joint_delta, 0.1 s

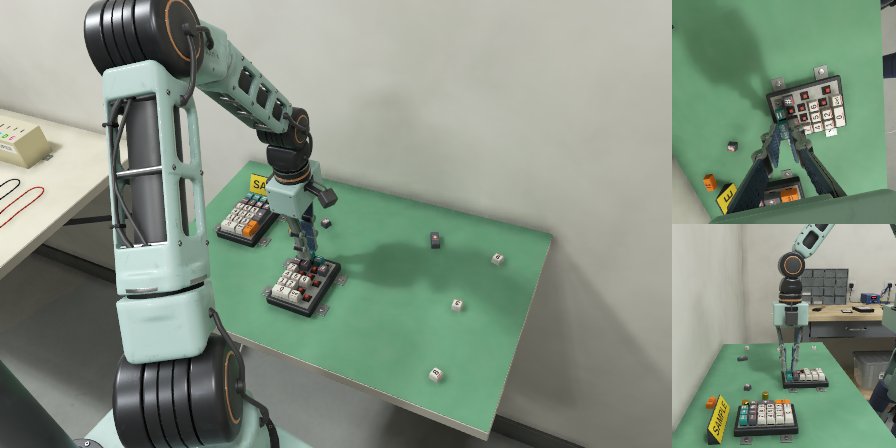R joints -39 39 -17 107 18 36 93, 464 203 63, 1 0 -100, -99 -13 -1, 15. Torso joints 429. Base. Camera -105 -338 847, 57 46 -69, 55 -83 -10

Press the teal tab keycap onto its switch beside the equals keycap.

R502507503500503493498497 B500500500
